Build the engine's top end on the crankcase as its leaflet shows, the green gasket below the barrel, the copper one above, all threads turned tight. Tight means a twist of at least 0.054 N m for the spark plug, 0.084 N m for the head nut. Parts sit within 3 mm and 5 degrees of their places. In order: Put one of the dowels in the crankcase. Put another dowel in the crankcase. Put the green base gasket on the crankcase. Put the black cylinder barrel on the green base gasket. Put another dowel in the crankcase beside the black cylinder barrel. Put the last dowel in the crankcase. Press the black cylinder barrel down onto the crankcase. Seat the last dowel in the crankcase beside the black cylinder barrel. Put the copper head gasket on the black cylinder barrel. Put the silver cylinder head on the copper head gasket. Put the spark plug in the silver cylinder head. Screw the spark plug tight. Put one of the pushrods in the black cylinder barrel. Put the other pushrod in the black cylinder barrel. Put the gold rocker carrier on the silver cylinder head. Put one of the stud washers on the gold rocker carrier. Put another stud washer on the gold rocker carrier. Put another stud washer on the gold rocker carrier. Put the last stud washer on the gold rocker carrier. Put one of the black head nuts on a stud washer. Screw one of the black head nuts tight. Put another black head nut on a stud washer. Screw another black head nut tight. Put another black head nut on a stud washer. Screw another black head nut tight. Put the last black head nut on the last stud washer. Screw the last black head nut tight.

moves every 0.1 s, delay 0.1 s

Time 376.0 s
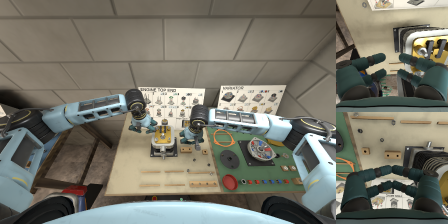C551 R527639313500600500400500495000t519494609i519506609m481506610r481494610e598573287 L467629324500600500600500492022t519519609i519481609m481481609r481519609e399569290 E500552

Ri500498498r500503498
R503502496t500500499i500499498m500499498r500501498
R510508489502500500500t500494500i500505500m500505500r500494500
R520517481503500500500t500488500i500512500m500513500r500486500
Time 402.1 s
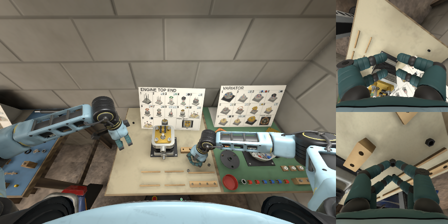C551 R535666297488598487576500435009t519489630i519514631m481506629r481493629e604578278 L446624309500600500449500586016t519516609i519484609m481484609r481516609e381568269 E500552

R497426512500471500500t500507497i500488495m500493497r500507497
R484429519500467500500t500508497i500486495m500492496r500508496
R469435525499466499500
R455443531499466499500
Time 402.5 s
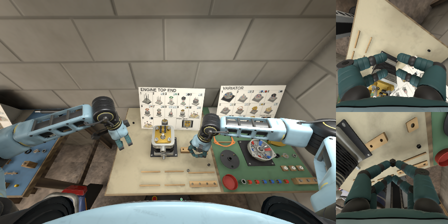C551 R533643302493599485592501461008t519490630i519514631m481506629r481494629e606568281 L446624309500600500449500586016t519516609i519484609m481484609r481516609e381568269 E500552

R447449534499467499500i500487495
R442453536500468500500
R441456535500469500500
R444461533500471500500
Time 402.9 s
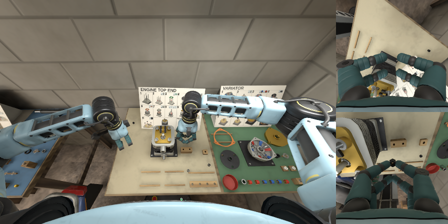C551 R517627313500598482600500498008t519490630i519514631m481506629r481494629e591563295 L446624309500600500449500586016t519516609i519484609m481484609r481516609e381568269 E500552

R450468529500474501500
R466487520501481501500
R482505510
R494512504
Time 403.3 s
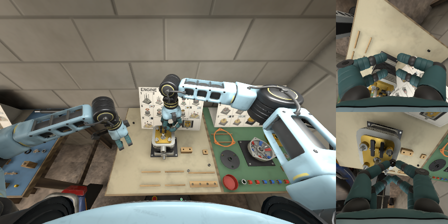C551 R502618322505598482597500525008t519490630i519514631m481506629r481494629e572558303 L446624308500600500449500586016t519516609i519484609m481484609r481516609e381568269 E500552

hold
Rt500505498i500491497m500496499r500503499
R501501499t500503499i500494498m500499500r500501500
hold
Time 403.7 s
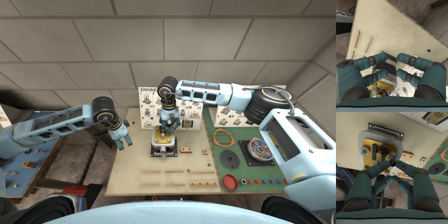C551 R501621323505598483596500527008t519490630i519514632m481506629r481494629e569560304 L446624309500600500449500586016t519516609i519484609m481484609r481516609e381568269 E500552

Rr500501500
Rm500499499
hold
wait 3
R502499499
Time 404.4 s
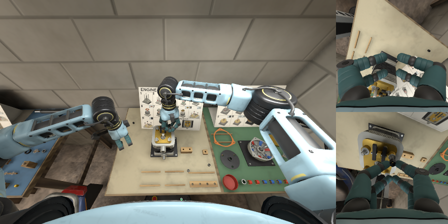C551 R501621323505598483596500527009t519489631i519514632m481507630r481493630e569560304 L446624309500600500449500586016t519516609i519484609m481484609r481516609e381568269 E500552

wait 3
R501500498
hold
R501501498
R501502498
R501504499
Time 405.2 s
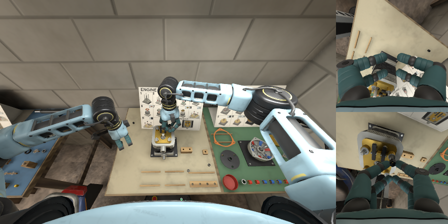C551 R501621323505599483596500527009t519489631i519514632m481507630r481493630e569560304 L446624309500600500449500586016t519516609i519484609m481484609r481516609e381568269 E500552

R501505499
R501505499
R501506499
R502506499
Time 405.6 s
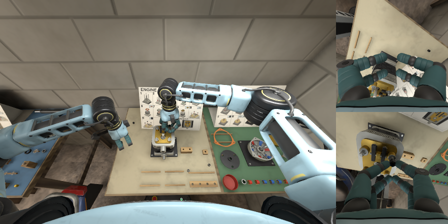C551 R501623323505598483596500527009t519489631i519514632m481507630r481493630e569560304 L446624309500600500449500586016t519516609i519484609m481484609r481516609e381568269 E500552

R502506499
hold
Rt500505498m500498499r500502499
Rt500506497m500496498r500503498
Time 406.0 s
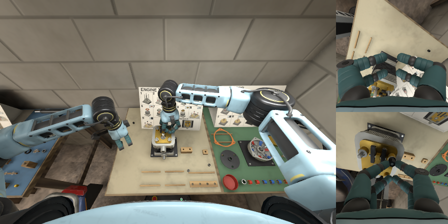C551 R501625323505599483596500527009t519488631i519513631m481507630r481493630e569561303 L446624309500600500449500586016t519516609i519484609m481484609r481516609e381568269 E500552

Rt500507497i500492497m500495498r500505498
Rt500508497i500491497m500494498r500506498
Rt500509497i500490496m500493497r500507497
R501500499500512500500t500513495i500484493m500488494r500512494
R497500499500535500500t500513494i500483493m500486493r500513493
R495500499500556500500t500514494
R493500501500568500500t500513494r500513493
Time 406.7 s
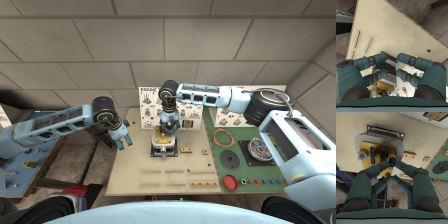C551 R501625323503599483599500515008t519489631i519513631m481506629r481495629e570562303 L446624309500600500449500586016t519516609i519484609m481484609r481516609e381568269 E500552

R493500502500572500500i500483492
R494500504500574500500e512501497
R495500506500575501500
R496500507500575501500
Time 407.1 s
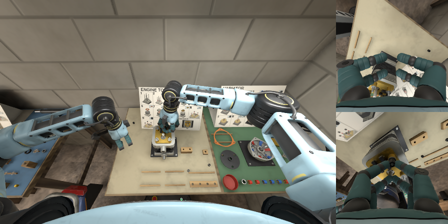C551 R497625324490599487581500441007t518489630i519513631m481506629r481495629e573563302 L446624309500600500449500586016t519516609i519484609m481484609r481516609e381568269 E500552

R498500508500575501500
R500500508500574501500
R502500508500574501500
R504500508500574501500
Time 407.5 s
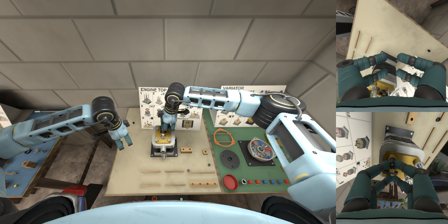C551 R495625327484599499510501400007t518489630i519513631m481506629r481495629e576563301 L446624309500600500449500586016t519516609i519484609m481484609r481516609e381568269 E500552

R506500508500575501500
R507500507500575501500
R509500505500575501500
R510500503500574500500e491503502
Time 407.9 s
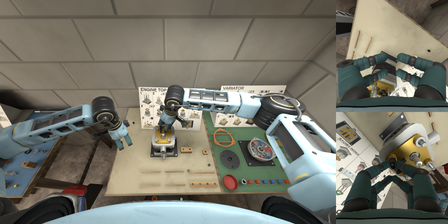C551 R497625330488599512432500427007t518489630i519513631m481506629r481495629e577564301 L446624309500600500449500586016t519516609i519484609m481484609r481516609e381568269 E500552

R507500501500548500500t500506498i500491497m500493497r500507497
R501500499500501500500t500499500i500499500m500501500r500501500
R496500497500459500500t500498500i500502500m500502500r500498500
R493500494500434500500t500496500i500504500m500504500r500496500
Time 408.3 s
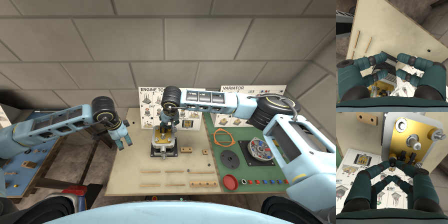C551 R499625331496599516403500475009t518489631i519513631m481506629r481494629e575565301 L446624309500600500449500586016t519516609i519484609m481484609r481516609e381568269 E500552

R493499492501425501500i500504500r500496500
R494499491501423501500t500497500
R496499490500422501500i500500499r500498500
R499499489500422500500i500499500m500503500r500496500
